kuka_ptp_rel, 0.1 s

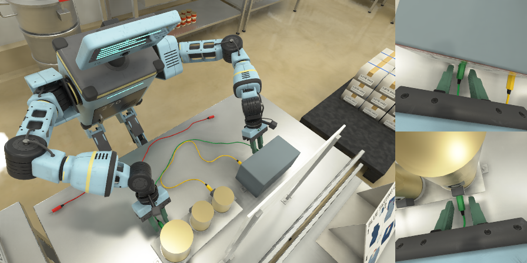R joints 139 32 -114 89 -99 61 -118, 663 -185 910, 46 0 -89, 0 -100 -1, 32. L joints -35 133 56 89 87 -53 44, 666 333 910, 47 0 -88, 1 -100 0, 32. Torso joints 349. Base. Camera 927 -357 1767, -44 48 -76, 66 75 9

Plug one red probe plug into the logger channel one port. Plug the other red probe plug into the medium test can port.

R: PTP_REL {A1 0.64, A2 0.35, A3 0.22, A4 0.72, A5 0.28, A6 0.57, A7 0.12}
L: PTP_REL {A1 0.82, A2 -0.40, A3 0.02, A4 0.73, A5 0.17, A6 -0.61, A7 0.09}
